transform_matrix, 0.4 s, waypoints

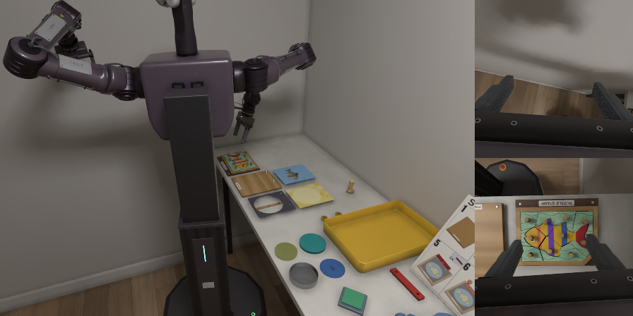R 422 -181 976, -12 35 -93, 95 32 0, 88. L 335 482 1378, 54 15 -83, 37 -92 8, 110. Base. Camera -1051 -100 1668, 87 -4 -48, -7 -100 -4
right matrix: -0.296 0.948 -0.118 0.422 0.881 0.318 0.350 -0.181 0.369 -0.001 -0.929 0.976; gripper: 0.088
left matrix: 0.756 0.373 0.537 0.335 0.351 -0.925 0.149 0.482 0.552 0.076 -0.830 1.378; gripper: 0.110
base: 0.000 0.000 0.000

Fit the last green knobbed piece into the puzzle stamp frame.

right matrix: -0.297 0.948 -0.118 0.423 0.880 0.320 0.351 -0.183 0.370 0.000 -0.929 0.983
left matrix: 0.757 0.373 0.537 0.335 0.350 -0.925 0.150 0.482 0.552 0.075 -0.830 1.377
